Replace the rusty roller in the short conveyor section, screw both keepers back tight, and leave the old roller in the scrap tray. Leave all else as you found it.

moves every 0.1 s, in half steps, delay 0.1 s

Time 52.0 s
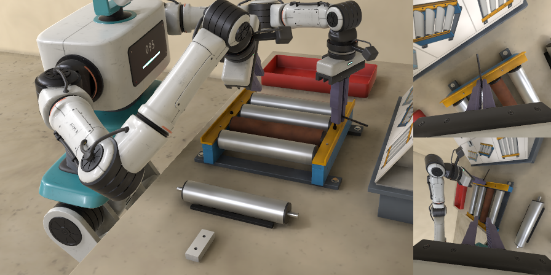C530 R521612503523571567477571433023e455612428 L573660538500600500418500443004e534609601

L494500499500616500500
L492500499500616500500
L492500501500616500500e499494510
L494500503500614500500
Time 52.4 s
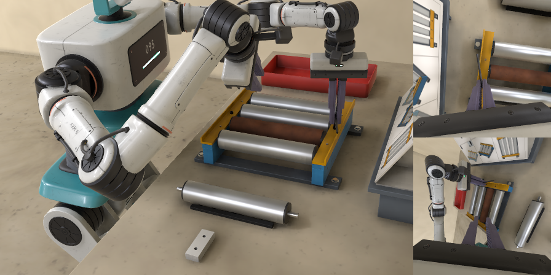C530 R521612503523571567477571433023e455612429 L571660538500600500404500527004e534608601

L494500505500614500500
L495500507500616500500
L497500508500616500500
L499500506500614500500e499494512
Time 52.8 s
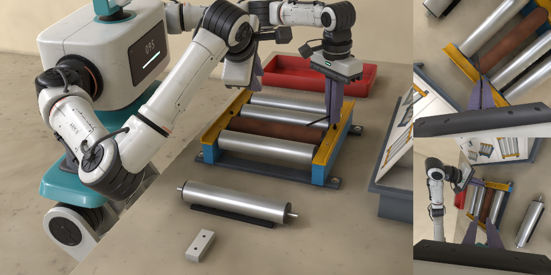C530 R521612503523571567477571433023e455612429 L570660539500600500459500591004e535608603

L501500506500610500500
L501498506500592500500
L500500504500568500500
L500504502500538500500
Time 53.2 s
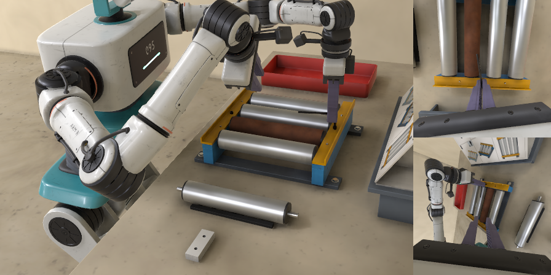C530 R521612503523571567477571433023e455612429 L570660540500600500532500595004e535607605

L500506500
L500508500
L500508500
L500506500
